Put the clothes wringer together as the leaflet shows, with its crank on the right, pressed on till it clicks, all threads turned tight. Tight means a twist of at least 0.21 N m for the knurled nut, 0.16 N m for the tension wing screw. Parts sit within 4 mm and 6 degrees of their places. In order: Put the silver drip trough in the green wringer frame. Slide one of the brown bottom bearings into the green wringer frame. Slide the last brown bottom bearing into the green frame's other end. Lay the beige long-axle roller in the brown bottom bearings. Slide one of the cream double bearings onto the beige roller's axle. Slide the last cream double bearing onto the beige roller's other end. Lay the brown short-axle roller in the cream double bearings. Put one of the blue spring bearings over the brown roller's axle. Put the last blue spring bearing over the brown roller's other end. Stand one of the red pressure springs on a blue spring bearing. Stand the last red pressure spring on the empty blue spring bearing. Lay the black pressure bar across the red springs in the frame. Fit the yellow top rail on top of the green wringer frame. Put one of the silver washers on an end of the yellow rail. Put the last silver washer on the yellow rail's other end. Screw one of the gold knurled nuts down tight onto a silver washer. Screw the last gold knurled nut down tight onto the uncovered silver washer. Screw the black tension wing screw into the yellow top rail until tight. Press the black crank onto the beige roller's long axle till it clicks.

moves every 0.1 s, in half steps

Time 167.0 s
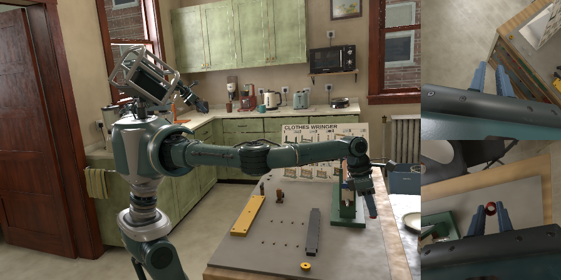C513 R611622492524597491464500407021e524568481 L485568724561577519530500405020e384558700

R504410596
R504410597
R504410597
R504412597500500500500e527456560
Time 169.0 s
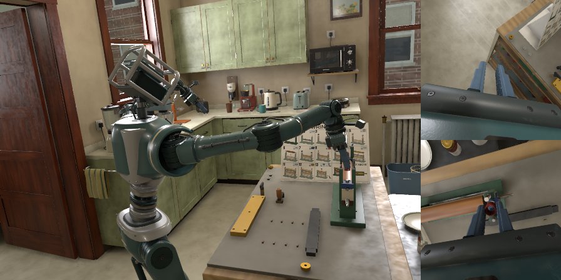C513 R613607544524597491464500407021e537561507 L485568724561577519530500405020e384558700

R500562500
R500536500
R500516500
R500508500
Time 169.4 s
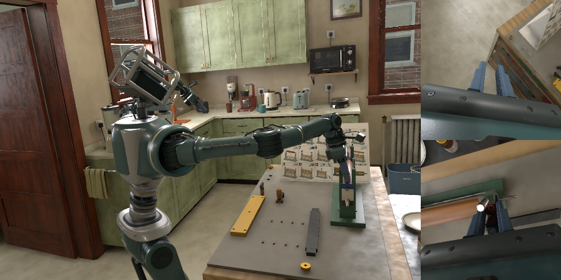C513 R613617544524597491464500407021e537565506 L485568724561577519530500405020e384558700

R500506500
hold
hold
R502500500500500500500
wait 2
R500500500
R500500500500500500532
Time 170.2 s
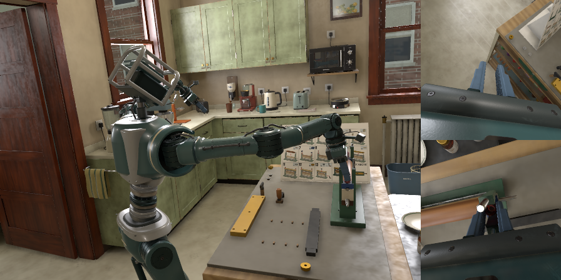C513 R613617543524597491464500407022e537565506 L485568724561577519530500405020e384558700

hold
hold
hold
hold
